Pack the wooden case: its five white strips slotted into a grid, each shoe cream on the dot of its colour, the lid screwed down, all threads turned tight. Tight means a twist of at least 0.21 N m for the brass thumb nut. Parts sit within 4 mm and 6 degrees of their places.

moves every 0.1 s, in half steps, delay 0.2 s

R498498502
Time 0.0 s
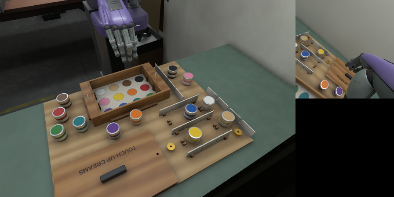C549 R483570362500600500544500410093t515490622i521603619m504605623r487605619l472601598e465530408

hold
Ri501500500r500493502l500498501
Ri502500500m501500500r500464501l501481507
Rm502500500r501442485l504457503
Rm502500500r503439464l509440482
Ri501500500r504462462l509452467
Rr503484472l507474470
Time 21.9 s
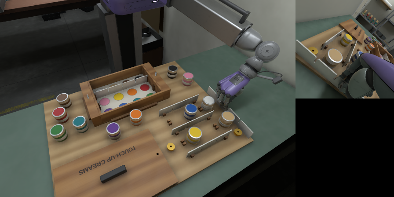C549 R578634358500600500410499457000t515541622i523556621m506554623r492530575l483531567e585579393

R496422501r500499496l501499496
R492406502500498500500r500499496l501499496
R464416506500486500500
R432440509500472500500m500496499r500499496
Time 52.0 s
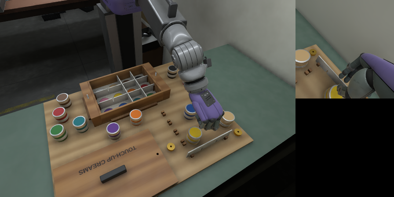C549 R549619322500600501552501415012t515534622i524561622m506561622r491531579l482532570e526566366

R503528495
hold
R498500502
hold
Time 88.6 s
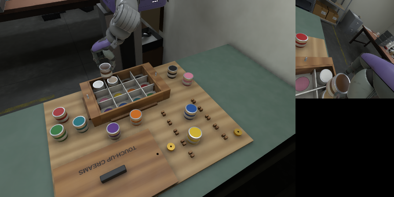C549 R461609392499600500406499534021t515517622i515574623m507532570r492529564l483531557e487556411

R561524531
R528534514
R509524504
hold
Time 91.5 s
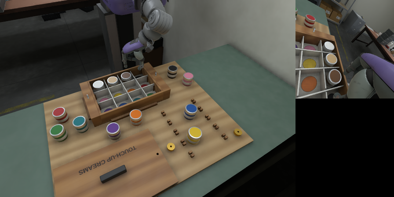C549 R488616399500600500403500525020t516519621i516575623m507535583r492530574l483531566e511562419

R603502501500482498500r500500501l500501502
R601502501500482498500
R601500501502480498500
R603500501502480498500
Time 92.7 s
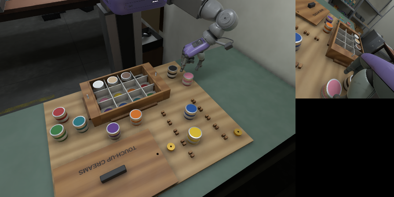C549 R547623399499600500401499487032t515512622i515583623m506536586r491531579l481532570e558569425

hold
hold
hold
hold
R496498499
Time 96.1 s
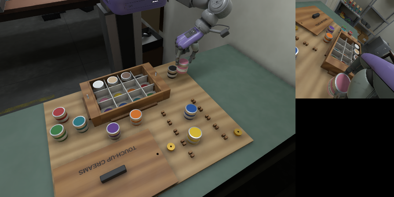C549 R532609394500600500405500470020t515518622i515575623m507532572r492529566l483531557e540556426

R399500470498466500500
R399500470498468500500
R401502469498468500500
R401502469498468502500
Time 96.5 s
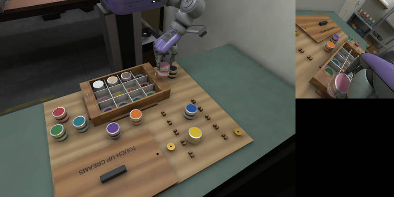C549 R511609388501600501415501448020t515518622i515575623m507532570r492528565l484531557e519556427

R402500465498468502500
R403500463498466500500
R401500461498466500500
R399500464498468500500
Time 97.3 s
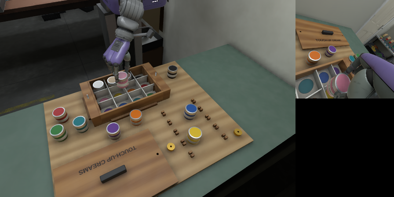C549 R469609374500600501449501414020t515518622i515575623m507532570r492528565l484531557e476556424

R439522483498480500500
R470532493498490500500t500514497
R489522498
R498506500
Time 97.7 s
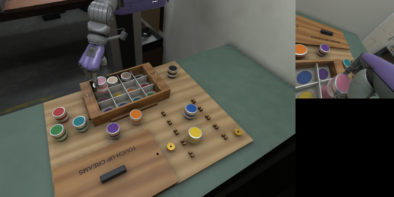C549 R453613370500600500466500406020t515518622i515575623m507532570r492528565l484531557e462560422

hold
hold
hold
hold
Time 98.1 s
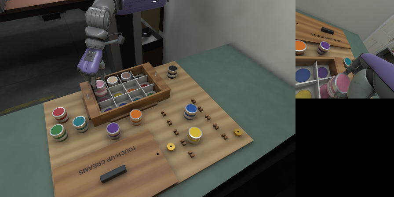C549 R452615369500600500467500406020t514518622i515575623m507532570r492528565l484531557e462561422

R502498502
hold
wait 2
R500522502
R502544502
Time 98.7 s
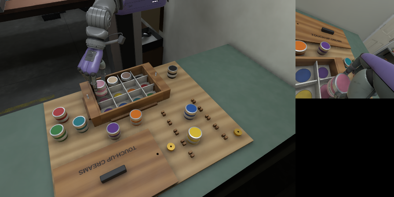C549 R453615370500600500467500406020t514518622i515575623m507532570r492528565l484531557e462561422

R502556502
R500556502
R500540500
R500522500t501511498i501490499
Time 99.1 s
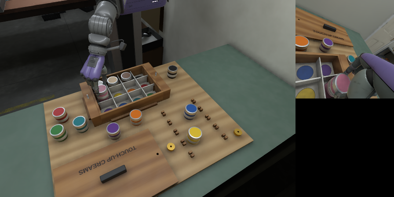C549 R453625370500600500467500406020t514518622i515575623m507532570r492528565l484531557e462570421

R500508500t500504500i500497500r500500499
R498502500t500499500i500501500r500500501l500500501
Rr499500500l499500500
R500500502t500499500r500500499l500500499
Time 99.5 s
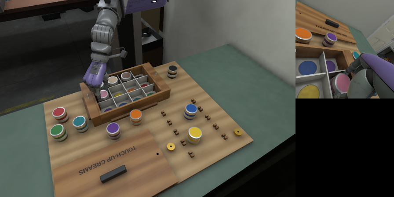C549 R453630369500600500467500406021t514518622i515576623m507532570r492528565l484531557e462573421

Rt500499500i500501500r500500499l501500500
Rt500497500i500503500l501500500
Rt500496500i500504500
Rm500500504r500500503l500500502
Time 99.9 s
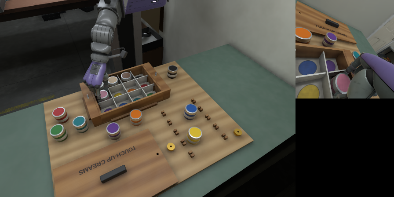C549 R453630370500600500467500406024t514516622i515578623m507532570r492528565l483531556e462573421

Rm500501507l500499504
Rr500500503l500499504
R500498500r500501502l500500503
R500480500t500497500r500501502l500500502
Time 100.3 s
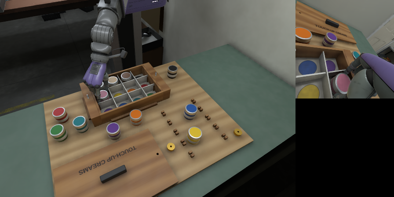C549 R453630370500600500467500406027t514514622i515580623m507533576r492528569l483530559e462573421

R500458498t501496500i500503500m500500502r500501502l500501504
R509442477t501498500m500501504r500501503l500501505
R519438450i500501500m500502507r499501503
R530456423t500501500m500502506r499501503l500500504
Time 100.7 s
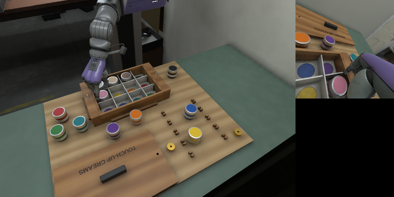C549 R454622368500600500467500406032t515511622i515583623m507533579r492530572l483531563e463567419

R536484408m500502504r499501503l500500504
R539500401m499501503r500501503
R539502401m499501502r500501502
R538508405m500501502r500500501l500501502
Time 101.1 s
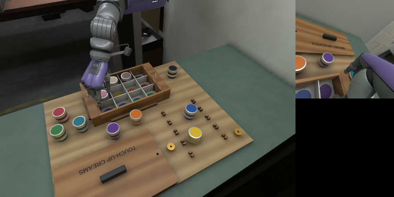C549 R461617349500600500467500406032t515512622i515583623m507535585r491531576l483531567e468563401

R536520414m500501501r500500501
R523532441l500501502
R510538473
R501526496
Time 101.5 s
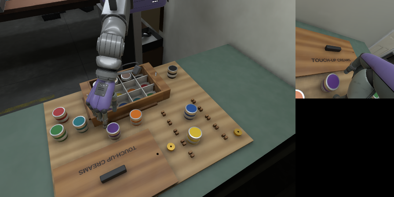C549 R468621331500600501467501406033t515512622i515583623m506536586r491531578l482531569e474567383

R500510502l500501501
hold
hold
hold
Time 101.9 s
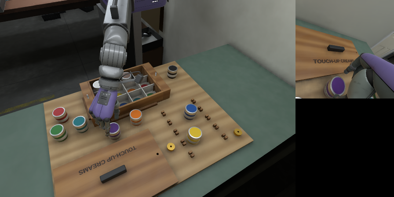C549 R469625330500600500467500406033t515512622i515583623m506536587r491531579l482532570e474570382

R498498500
hold
R496498501l500500501
hold
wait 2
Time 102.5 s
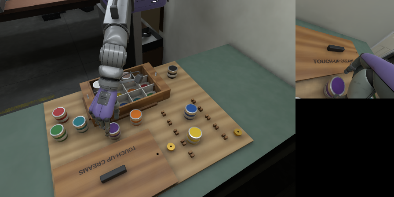C549 R468625330500600500467500406033t515512622i515583623m506536587r491531579l482532570e474570382

R500510502
R500522502t500501500
R500528502t500504500i500497500
R500526502
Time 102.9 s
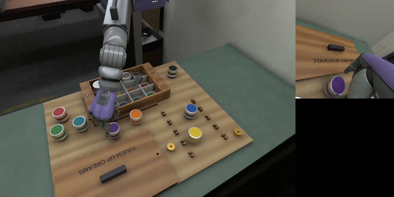C549 R468627330500600500467500406032t515512622i515583623m506536587r491531579l482532570e474572382

R500514502i500497500
Ri500498500r500500499
Rt500506499i500493500m500499497r500499496l501500498
Rt500499500i500498500m500500501r500500499l500501500
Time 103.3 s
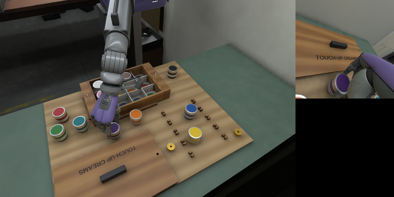C549 R468631330500600500467500406027t515516622i515580623m506536587r491531579l482532570e474576382

Rt500497500i500497500m500500501l500500501
Rt500502500i500496500m500500501
Rt501508499i501491500m500499497r500499497l501500499
R500498502t501513498i501487499m500498496r500499496l502499496
Rm500498496r500499496
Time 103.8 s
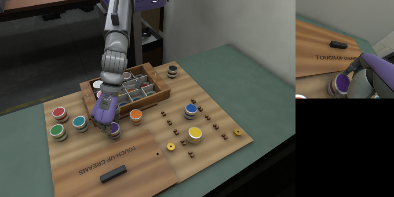C549 R468631330500600500467500406024t515517622i515575623m506536586r491531578l482532570e474575382

Rt501516497i501485498m500498496r500499496l502499496
R500496500m500498496r500499496l502499496
R498484500m500499496r500499496l501499496
R498468502m501499496r500499496l501499496
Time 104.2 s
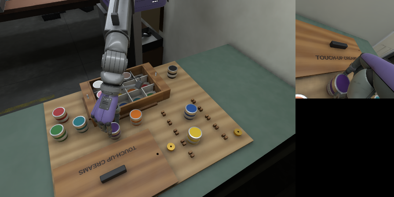C549 R468631330500600500467500406021t515517622i515574623m506533581r492530573l483531564e474575382

R498446502m501499496r500499496
R500424502m500499496r500499496l501500498
R495414513m500499496r500499496l500501498
R488422536
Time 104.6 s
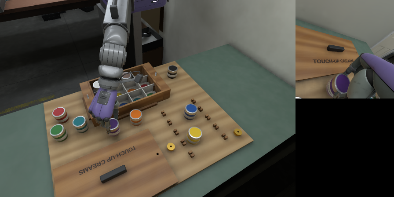C549 R468620330500600500467500406021t515517622i515574623m507532576r492529569l484530560e474566382

R479448560m500500497r500500496l500501499
R473476580
R471498587
R470512583m500501498r500500497l500500499
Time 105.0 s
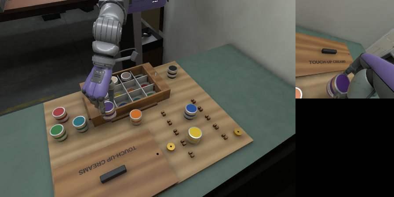C549 R464609341500600500467500406021t515517622i515574623m507532572r492528566l483531558e471557394

R477522563
R487528534
R494524512
hold
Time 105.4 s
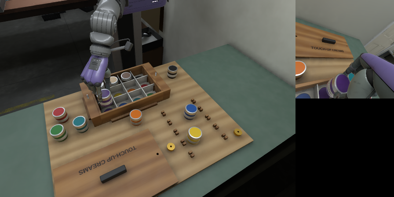C549 R460613355500600499467500406021t515517622i515574623m507533570r492528564l483531556e467560407

hold
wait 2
R500498502
R502498502
hold
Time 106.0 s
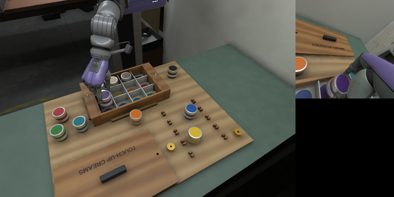C549 R460615355500600500467500406021t515517622i515574623m507533570r492528564l483531556e467561407

hold
hold
R500520502
R500544502
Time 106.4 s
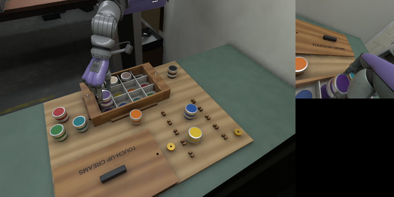C549 R460615355500600500467500406021t515517622i515574623m507533570r492528564l483531556e467561407

R498556502
R498554500
R498540500
R500522500t500512498i501489499
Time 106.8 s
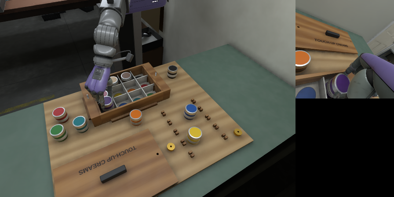C549 R460626355500600500467500406021t515517622i515574623m507533570r492528564l483531556e467571407

R500508500t500504500i500496500
R500502500t500499500i500501500r500500501
Rr500500501
Rt500499500r500500499
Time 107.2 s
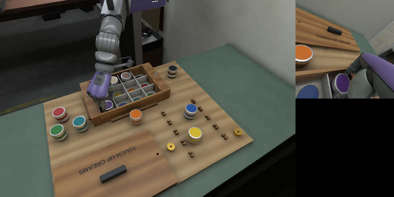C549 R460629355500600500467500406024t515516622i515576623m507533570r492528565l483531556e467573407

Rt500499500i500501500r500500499
Rt500497500i500503500
Rt500494499i500508499m500500504r500500503l500500503
Rt500495500m500501505l500500508
Rt500498500i500504500m499502511r499502508l500500506
Rt500498500i500504500m499502511r499501506l500501509
R500488500i500504500m500501508
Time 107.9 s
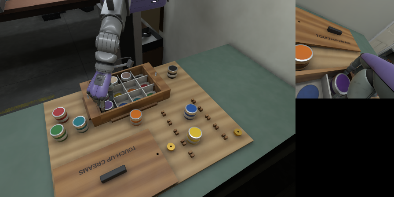C549 R460629355500600500467500406029t515512622i515579623m507533574r492528568l482530561e467573407

R500470500m500501505r500501503
R488450492500492500500t500502500i500501500m500502503r500502504l500502504
R469436480500478502500t500508500i500495500m500501500r500501501l500501502
R447446467500464500500t501512499i501489500m500499496r500499496l501500497
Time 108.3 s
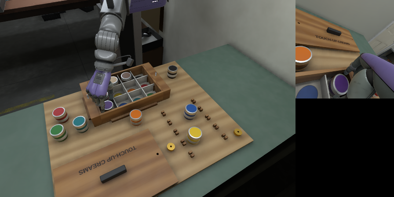C549 R460625355500600500467500406033t515511622i515581623m507535585r492530575l482531567e466569406

R428472455500452500500t501511499i501489500r500499496
R416492447500446500500t500495500i500507500m500501503r500501502l500501502
R414498446500444500500m500501503r500501503l500500504
R414500446498444500500m500501503
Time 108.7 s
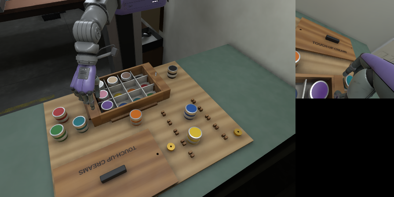C549 R447617347500600501496501400016t516522621i516572623m507534582r492530573l482531565e447563397

R416502447498444500500m500501502r500500501l500501502
R419508451500444500500l500501502
R426520455500450500500
R447530465500464500500
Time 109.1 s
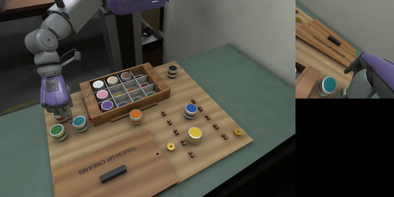C549 R429617335500600500537500407032t515513622i515583623m507536586r492531577l482532570e421564380

R474536483500480500500
R491528498
R498512500
hold
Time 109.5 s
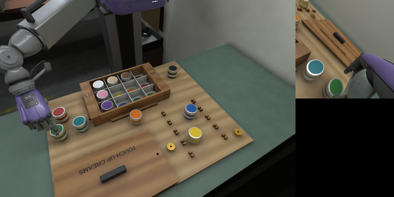C549 R419624329500600501557500418032t515513622i515583623m507536587r492531578l482532570e410570372

R502498502
hold
hold
R500510502
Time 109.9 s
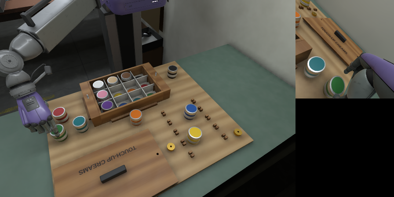C549 R419625329500600500557500418032t515513622i515583623m507536587r492531578l482532570e410571372

R500522502t500501500
R500528502t500503500i500497500
R500524502
R500512502i500497500
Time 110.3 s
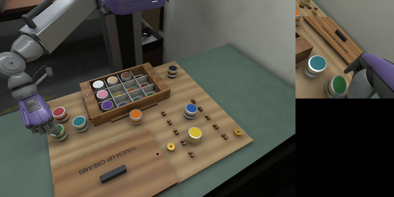C549 R419628329500600500557500418032t515513622i515583623m507536587r492531578l482532570e410574372

Rt500502500i500498500m500500499l501500500
Rt500507499i500493500m500499497r500499497l501500498
Rt499500500i500498500m499500500r499500500l500500501
Rt500497500i500497500m500500501l500500501
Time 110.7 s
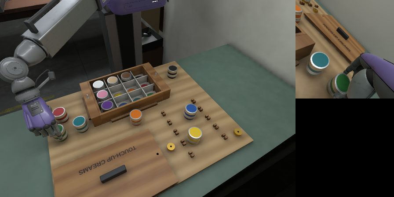C549 R419631329500600500557500418027t515516622i515579623m507536586r492531578l482532570e410576372

Rt500501500m500500501
Rt500507499i500492499m500499497r500499497l501500498
Rt501512498i501489499m500498496r501499496l502499496
Rm500498496r501499496
Rt501512498i501489499m500498496r500499496l502500496
